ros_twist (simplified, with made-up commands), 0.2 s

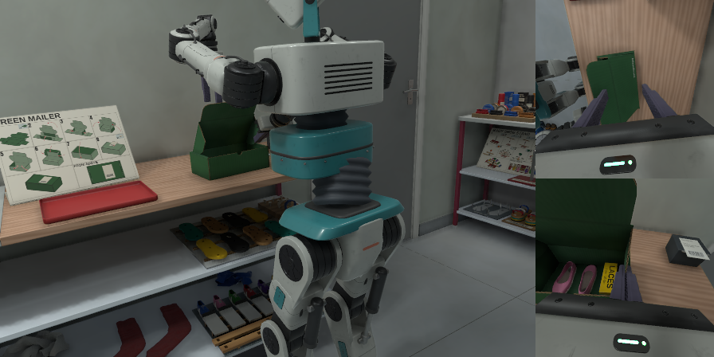R 508 -92 959, 86 -3 -51, -6 -100 -4, 2. L 562 58 1122, 0 0 -100, 100 0 0, 80. Base. Camera -816 770 1253, 80 -54 -28, -57 -82 -6

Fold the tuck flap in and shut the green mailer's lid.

right_twist: {linear: {x: 0.000, y: 0.000, z: 0.000}, angular: {x: 0.00, y: 0.00, z: 0.00}}
right_gripper: {position: 0.000}
left_twist: {linear: {x: -0.081, y: 0.014, z: -0.057}, angular: {x: 0.00, y: 0.00, z: 0.00}}
left_gripper: {position: 0.080}
cmd_vel: {linear: {x: 0.000, y: 0.000}, angular: {z: 0.00}}
